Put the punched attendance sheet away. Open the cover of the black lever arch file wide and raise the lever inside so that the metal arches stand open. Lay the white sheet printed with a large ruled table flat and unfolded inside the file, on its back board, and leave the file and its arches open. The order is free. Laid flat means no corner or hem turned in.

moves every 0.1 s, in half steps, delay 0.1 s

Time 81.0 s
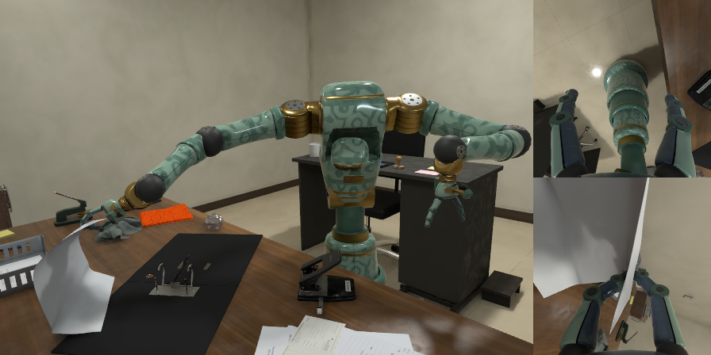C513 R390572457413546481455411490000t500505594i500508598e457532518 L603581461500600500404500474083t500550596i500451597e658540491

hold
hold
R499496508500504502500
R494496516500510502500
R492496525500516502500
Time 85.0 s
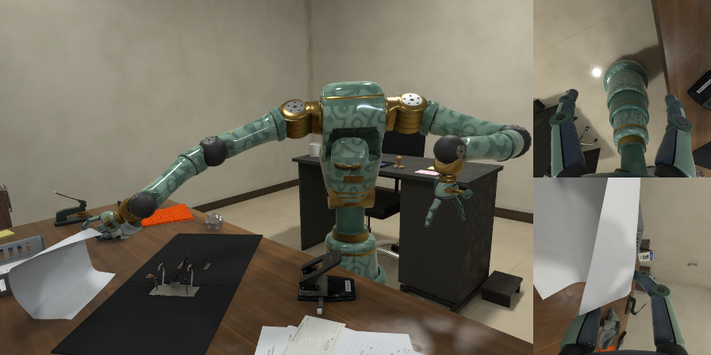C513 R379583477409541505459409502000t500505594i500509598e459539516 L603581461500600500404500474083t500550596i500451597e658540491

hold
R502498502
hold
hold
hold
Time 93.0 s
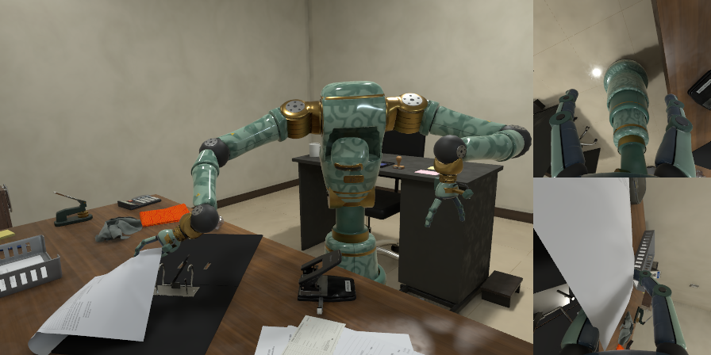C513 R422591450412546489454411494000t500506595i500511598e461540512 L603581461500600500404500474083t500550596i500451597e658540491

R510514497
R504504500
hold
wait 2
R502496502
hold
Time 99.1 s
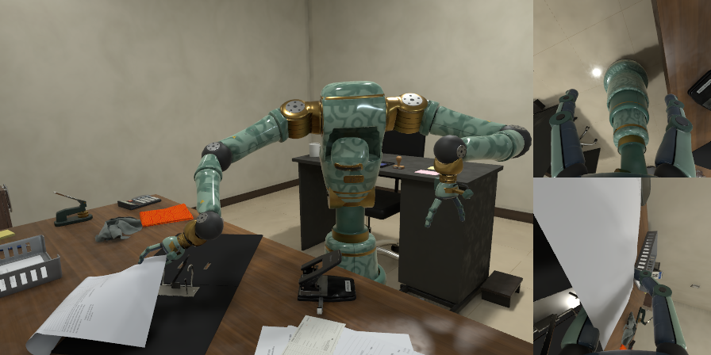C513 R424594449412546489454411494000t500506594i500511598e463543510 L603581461500600500404500474083t500550596i500451597e658540491

R512504499
R524506496
R531508495
R531510495
R528510497498498498500
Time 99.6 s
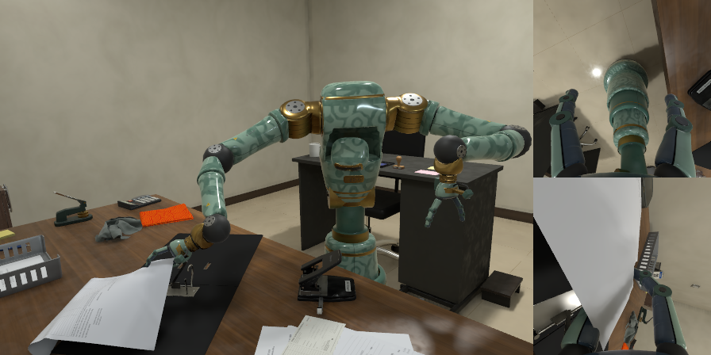C513 R429596448412546489454411494000t500506595i500511598e464544509 L603581461500600500404500474083t500550596i500451597e658540491

R528510497
R528510497500498500500
R528512497
R526514499500498500500
R526514501500496500500
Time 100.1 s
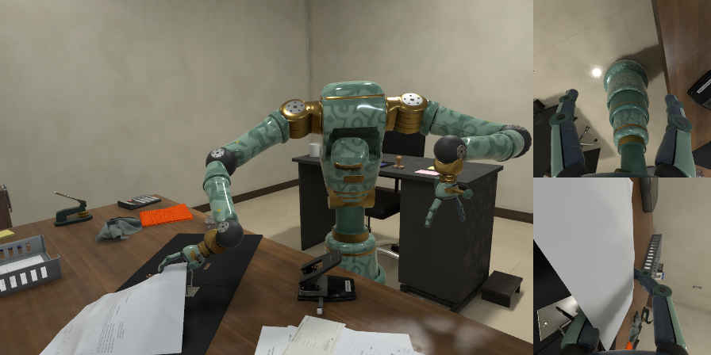C513 R437599447413547487453412493000t500506595i500511598e466547507 L603581461500600500404500474083t500550596i500451597e658540491

R526516503
R526516503500498500500
R524516502500496500500
R524518504
R524518504500496500500
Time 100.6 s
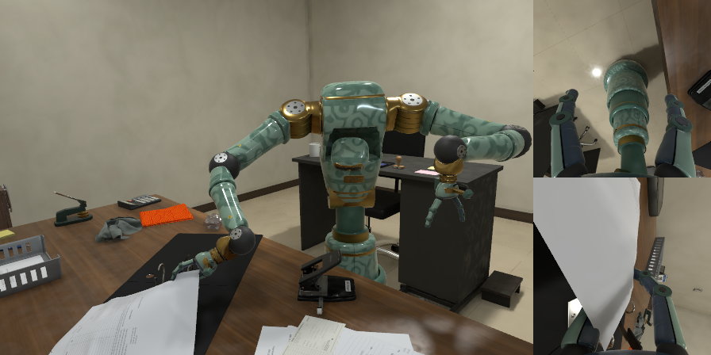C513 R443604447413547484454412492000t500506595i500511598e468550506 L603581461500600500404500474083t500550596i500451597e658540491

R522514504e509506491
R514508503
hold
hold
hold
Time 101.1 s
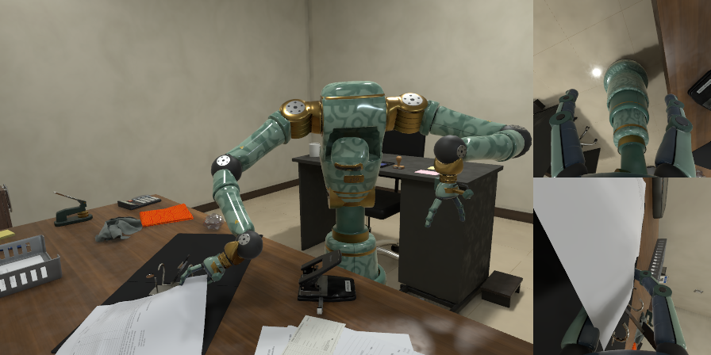C513 R447607447413547483454412491000t500506594i500511598e469551505 L603581461500600500404500474083t500550596i500451597e658540491

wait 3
R500498500
hold
R500500502
hold
hold
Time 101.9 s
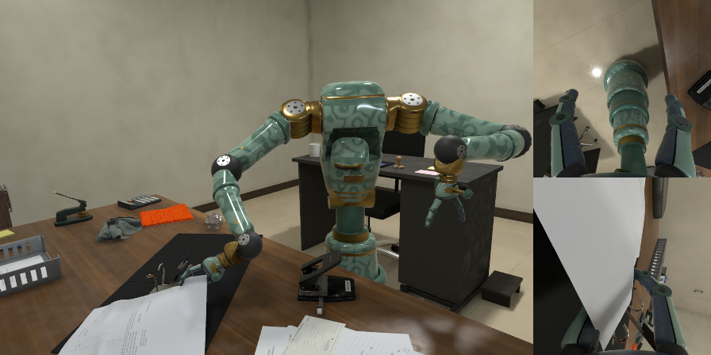C513 R447607447413547483454412491000t500506595i500511598e469551505 L603581461500600500404500474083t500550596i500451597e658540491

hold
hold
hold
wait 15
R504500502500502500500
R510502503500506500500
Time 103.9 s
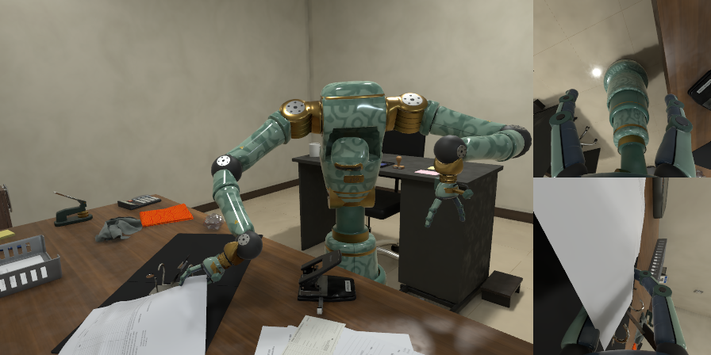C513 R447607447413547483454412491000t500506594i500511598e469551505 L603581461500600500404500474083t500550596i500451597e658540491

R514506503500512500500
R518510506500516500500
R524512506500520500500
R524512506500522500500
R522510506500518502500
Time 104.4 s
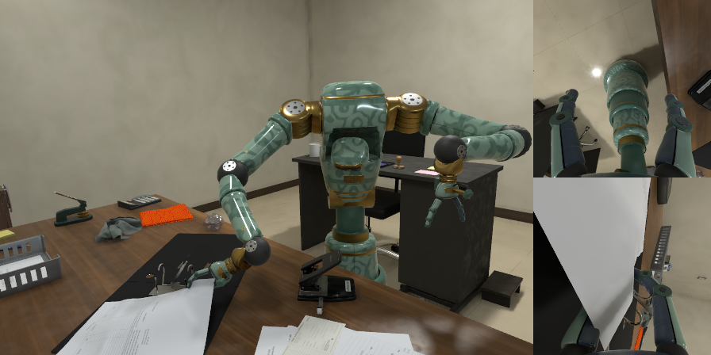C513 R452610448412547496453412497000t500506594i500511598e474555501 L603581461500600500404500474083t500550596i500451597e658540491

R518508506500514502500
R510504505500510500500
R506502503498506500500
hold
hold
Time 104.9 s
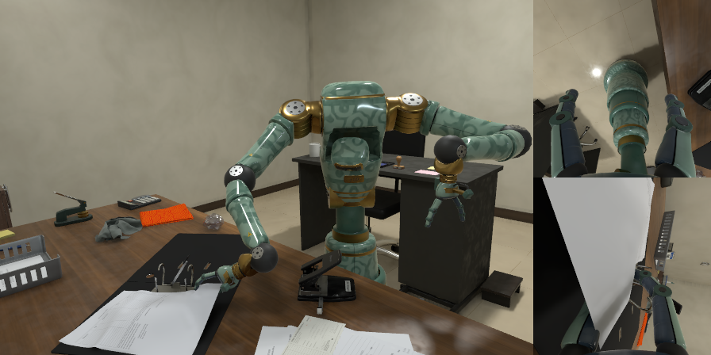C513 R455612449412547504454411503000t500506594i500511598e479557498 L603581461500600500404500474083t500550596i500451597e658540491

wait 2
R500500504
R500504504500496500500
R499508506500492500500
R499510508500490498500
R499510508500490500500
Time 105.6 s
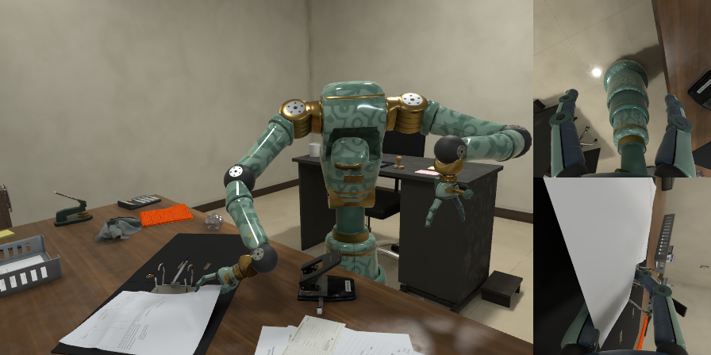C513 R455614449412547501453412501000t500507594i500511598e478558499 L603581461500600500404500474083t500550596i500451597e658540491

R499508506500492500500
R500506504500494500500
R500504504
Rt500523473i500456447
hold
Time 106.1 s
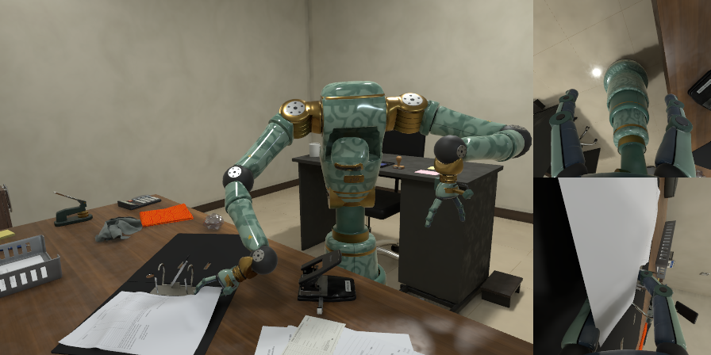C513 R454616450412547496453412498000t500508593i500512599e477558501 L603581461500600500404500474083t500550596i500451597e658540491

R500498502
hold
hold
hold
hold
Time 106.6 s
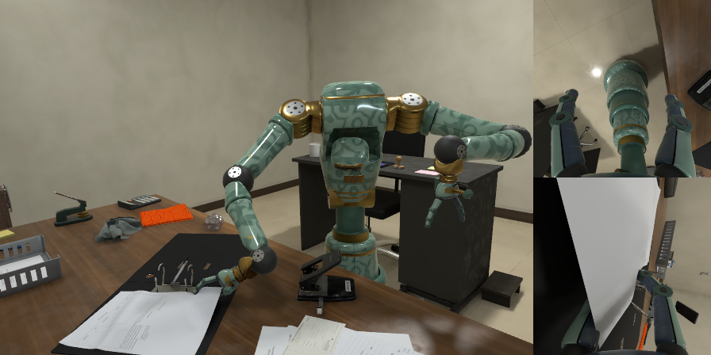C513 R454616450412547496453412498000t500507594i500512599e477558501 L603581461500600500404500474083t500550596i500451597e658540491

hold
hold
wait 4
Ri500455446
Rt500523474i500456448
Rt500513489i500459467
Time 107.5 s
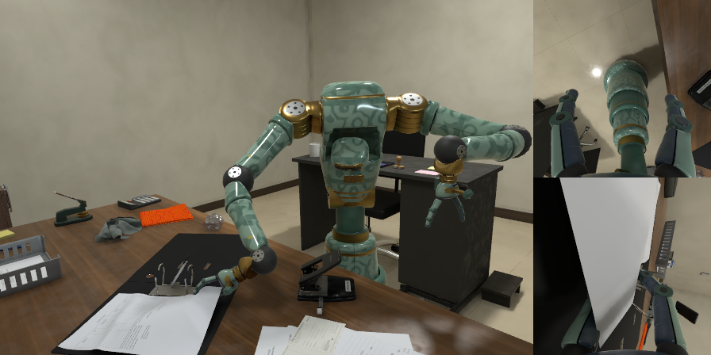C513 R454616450412547496453412498000t500507594i500513599e477558501 L603581461500600500404500474083t500550596i500451597e658540491

Rt500486506i500482495
Rt500453506i500521502
Rt500444502i500540496
Rt500453494i500547493
Rt500457490i500525494
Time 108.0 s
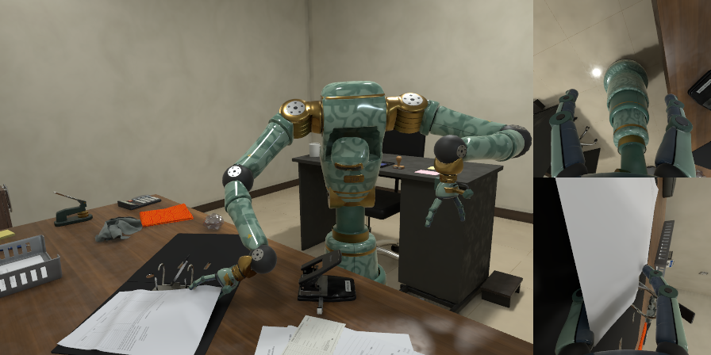C513 R454615450411546496454411499043t500482601i500536601e477558501 L603581461500600500404500474083t500550596i500451597e658540491

Rt500454486i500507497
Rt500450482
R506510503t500448480i500498501
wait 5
Rt500449479
hold
hold
hold
hold
R508512503500498496500
hold
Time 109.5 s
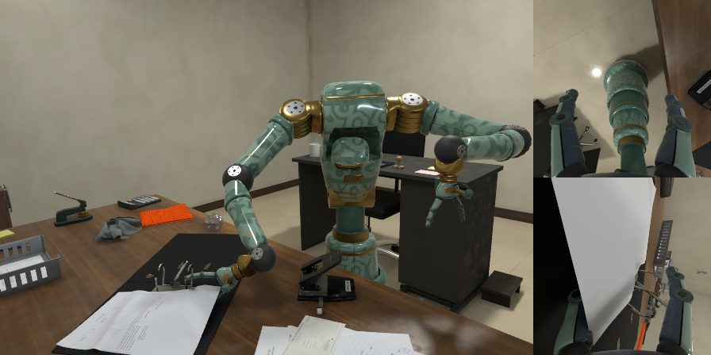C513 R453614450411545497455411499060t500479601i500549597e477558501 L603581461500600500404500474083t500550596i500451597e658540491

hold
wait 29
R510510503
R521506510
R536504520
R544502526
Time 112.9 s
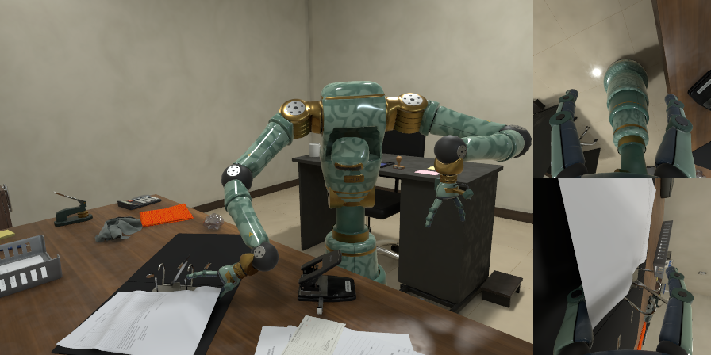C513 R456614451411546496454411499062t500476601i500549597e476558501 L603581461500600500404500474083t500550596i500451597e658540491

R545498529e496498504
R538474524
R527444517
R517424512
R509414509t500493495
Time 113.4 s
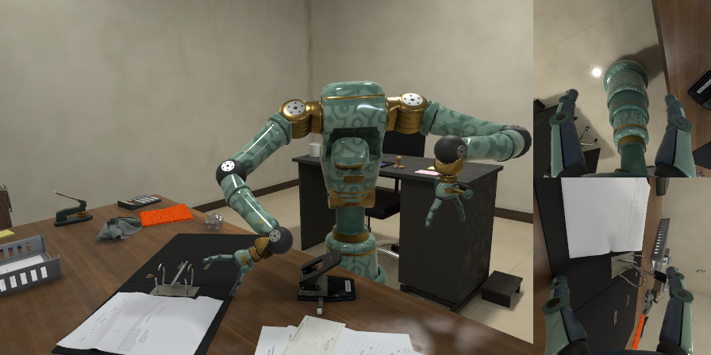C513 R465604456412547496453412498083t500434586i500549597e472555503 L603581461500600500404500474083t500550596i500451597e658540491

R505416507t500514511
R508424505t500519514e481450490
R506436503t500516510e486436477
R502452504e490438479
R502472504e495460485
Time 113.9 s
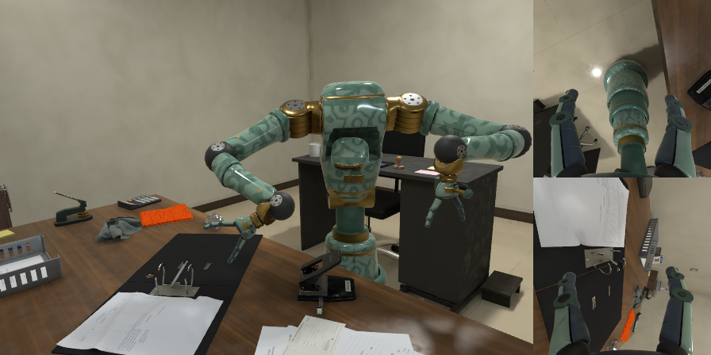C513 R466584456412547496453412498083t500448596i500549597e466542503 L603581461500600500404500474083t500550596i500451597e658540491

hold
R500498502
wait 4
R502500502
hold
hold
R498500502
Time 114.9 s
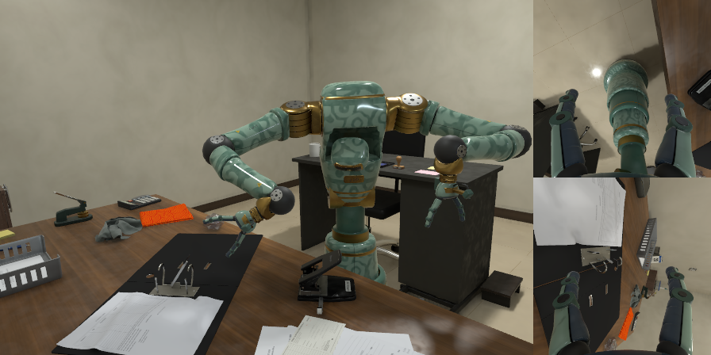C513 R466582457412547496453412498083t500450597i500549597e465537502 L603581461500600500404500474083t500550596i500451597e658540491

R484510498500494496500
R469524493501486494500
R451538487503480490500
R439546484503476486500
R435550484501472486500
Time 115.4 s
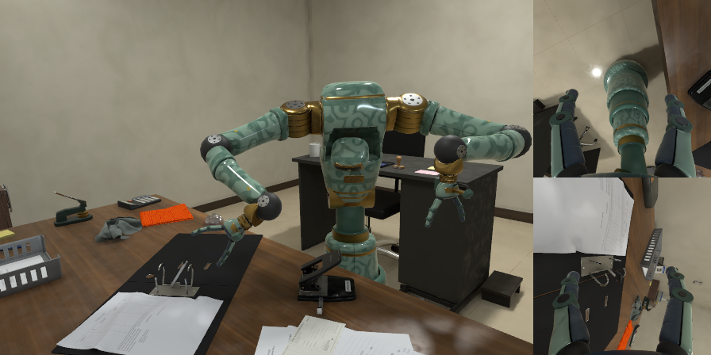C513 R458589454416552487448415491083t500450597i500549597e463537505 L603581461500600500404500474083t500550596i500451597e658540491

R435550484501472486500
R447550487503478488500
R463548490503484490500
R480542494501490494500e507510491
R494536499
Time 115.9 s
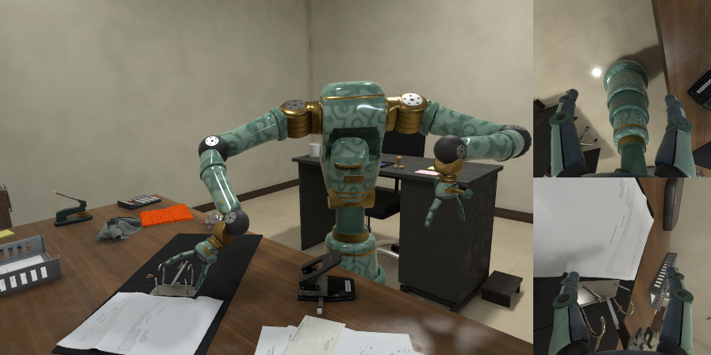C513 R444603450426561472443421478083t500450597i500549597e461538511 L603581461500600500404500474083t500550596i500451597e658540491

R500532502
R502528502
R502516502
R502502502
R500482498
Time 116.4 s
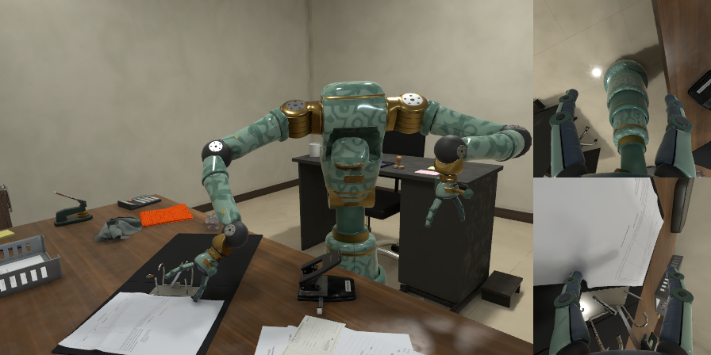C513 R444610450427562471442421478083t500453598i500549597e463541508 L603581461500600500404500474083t500550596i500451597e658540491

R499464488500498502500t500496498
R500468462500492502500t500498499
R502486436500486500500
R504504434500486500500t500501500
R503514448500490500500e532514457
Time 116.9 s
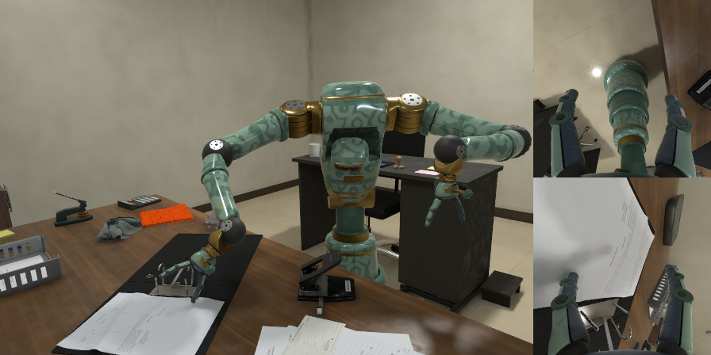C513 R444605439429562466444421474083t500449596i500549597e464540505 L603581461500600500404500474083t500550596i500451597e658540491

R501522472
R501524492498498500500
R502518502
R500502502
R494482501t500497500
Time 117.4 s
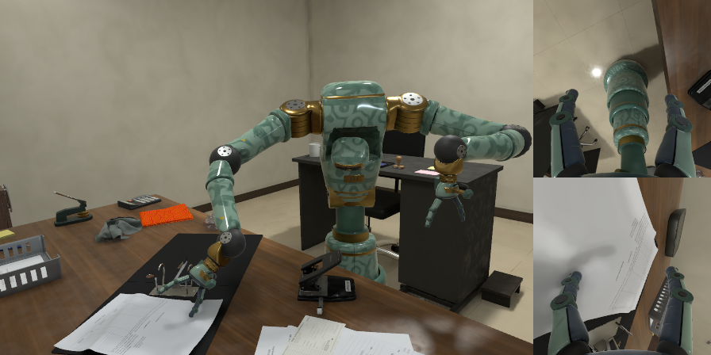C513 R445610434430562464445421472083t500453597i500549597e469544499 L603581461500600500404500474083t500550596i500451597e658540491

R486464503500498500500
R458468500500490500500t500499500
R432484497500484502500
R430502499500486502500
R444516499500488500500
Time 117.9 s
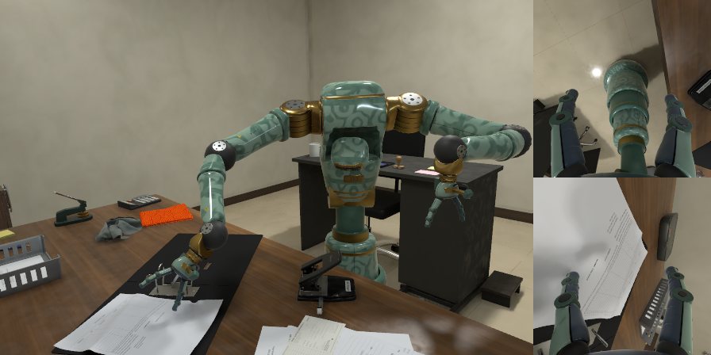C513 R434605433433561458448421468083t500450597i500549597e466541502 L603581461500600500404500474083t500550596i500451597e658540491

R470524499
R492526501
R502516502
R502502504
R500484502
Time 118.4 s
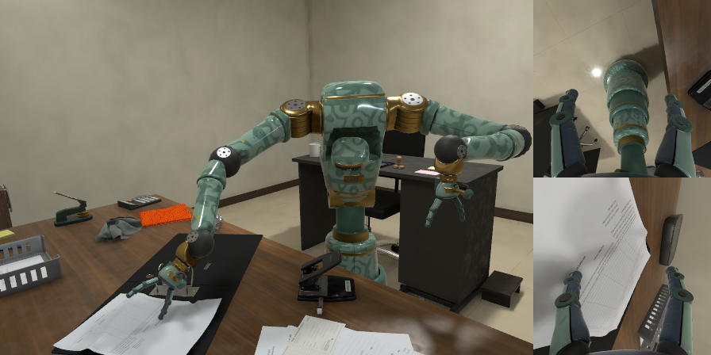C513 R428610433435562456449421465083t500453598i500549597e469545501 L603581461500600500404500474083t500550596i500451597e658540491

R500464502t500497498e483472506
R507448507498502502500t500499499
R521444512498504502500
R544450518497508506500
R564458526495512508500
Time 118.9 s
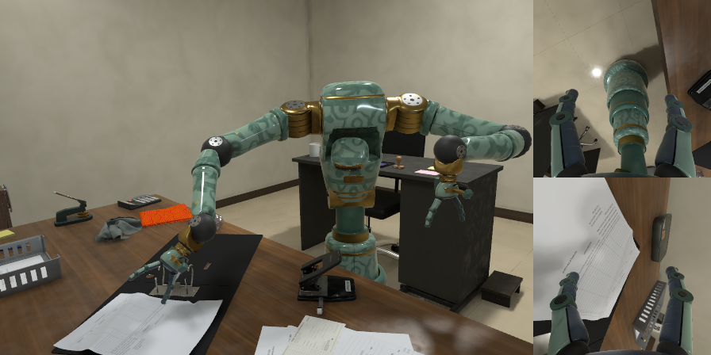C513 R431599434433561457449420467083t500450596i500549597e464538505 L603581461500600500404500474083t500550596i500451597e658540491

R575464531495514510500
R577468534495516510500
R579470532495516510500
R579470532495516510500e508498485
R575470531497514510500e510498479
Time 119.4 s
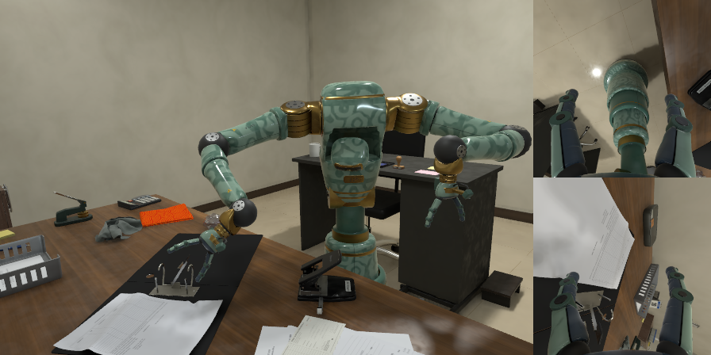C513 R451590442423553464452415478083t500450596i500549597e461536508 L603581461500600500404500474083t500550596i500451597e658540491

R569472531497514508500e512502479
R552480525497512506500
R537486516498508504500
R519492510
hold
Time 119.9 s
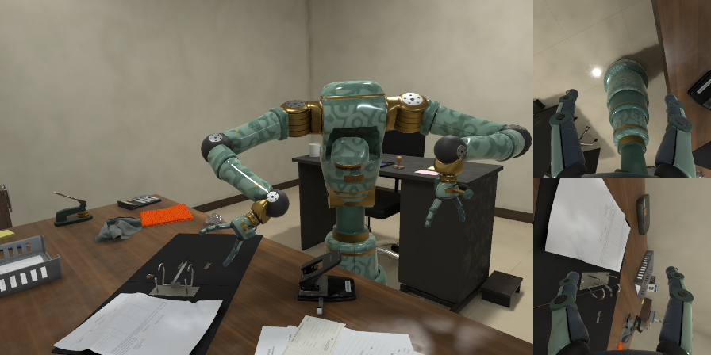C513 R466584448417547471455412485083t500450596i500549597e464536504 L603581461500600500404500474083t500550596i500451597e658540491

hold
hold
hold
R490512495500500496500
R479528486503502492500
R470540479505502488500
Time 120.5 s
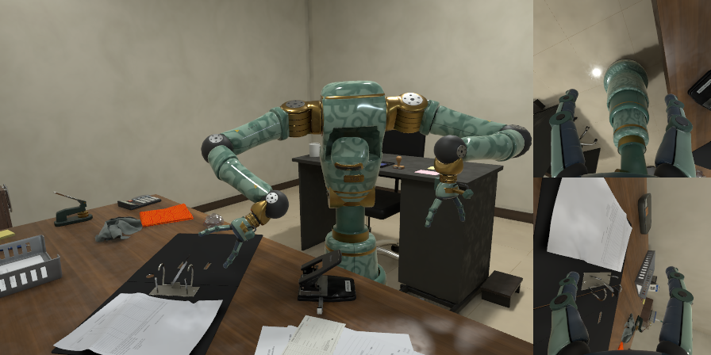C513 R465587447418549471454413484083t500450596i500549597e464536503 L603581461500600500404500474083t500550596i500451597e658540491

R462548476506504484500
R462552476504504482500
R468550477504502484500
R479544486
R492536495500500496500
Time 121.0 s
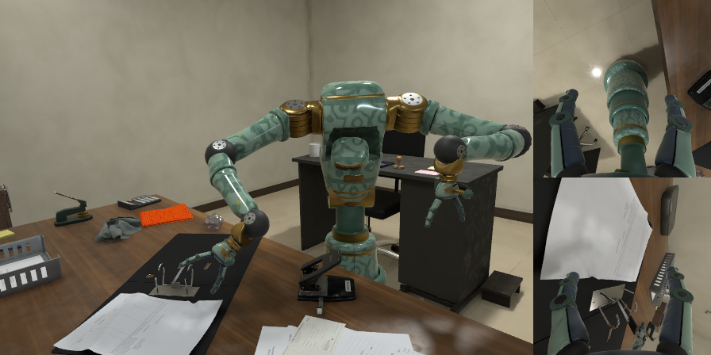C513 R455600441424561476442421482083t500450596i500549597e467540501 L603581461500600500404500474083t500550596i500451597e658540491

R498530502
R500528502e513510485
R500526502
R502522502
R502514504
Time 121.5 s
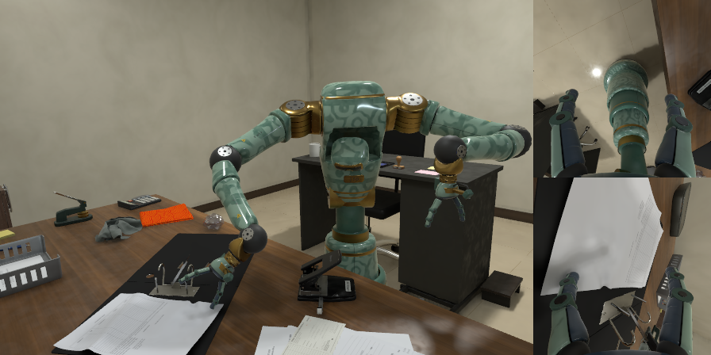C513 R455609440425562476441421482083t500450596i500549597e470544499 L603581461500600500404500474083t500550596i500451597e658540491

hold
R497502512500496502500
R496502520500492502500t500496499
R495502526500490500500
R497502528500488500500t500494498
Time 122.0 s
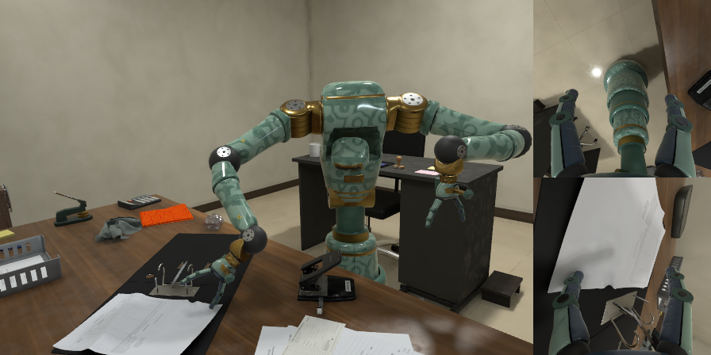C513 R455610443426562473442421480083t500455598i500549597e469545500 L603581461500600500404500474083t500550596i500451597e658540491

R499500528502488502500t500492497
R500500524502490502500
R500502516t500491496
Rt500491496
Rt500490496
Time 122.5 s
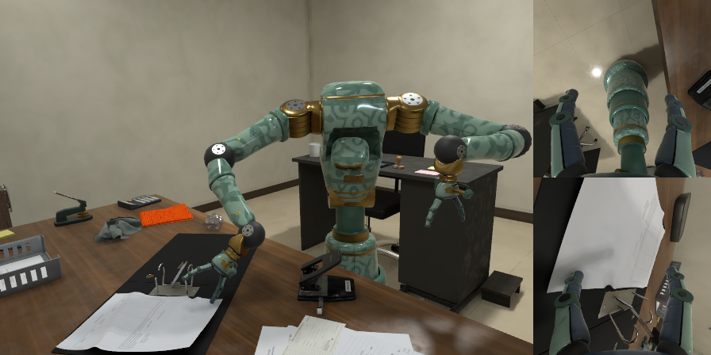C513 R455610447428561468444421475083t500454598i500549597e465543505 L603581461500600500404500474083t500550596i500451597e658540491

Rt500489495
Rt500488495
R500502504t500488494
R500496504t500487494
R500490504t500487493
R500478504t500489494
R500466502
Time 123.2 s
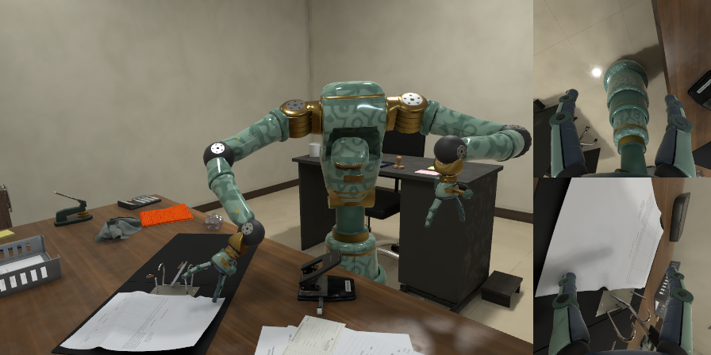C513 R455608447428562468444421475083t500444594i500549597e465542506 L603581461500600500404500474083t500550596i500451597e658540491

R500454502t500504502
R504446502t500508504
R522442504497504508500t500508504
R540440504492508515500e506488482
R546444504492510517500
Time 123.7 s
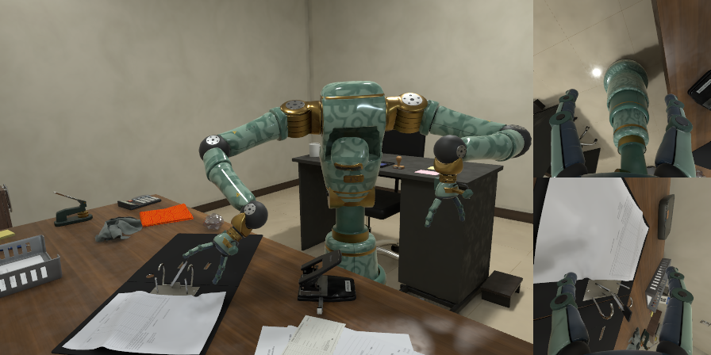C513 R458595448425558468447419477083t500449596i500549597e462538508 L603581461500600500404500474083t500550596i500451597e658540491

R540450504494508518500
R530462503495506514500
R520474504495504508500
R510486503498502504500
hold
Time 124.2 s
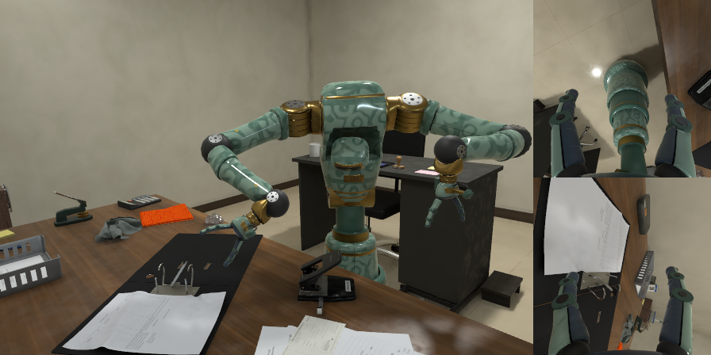C513 R466585448417547470455412485083t500450596i500549597e464536504 L603581461500600500404500474083t500550596i500451597e658540491

R502498502
hold
hold
hold
hold
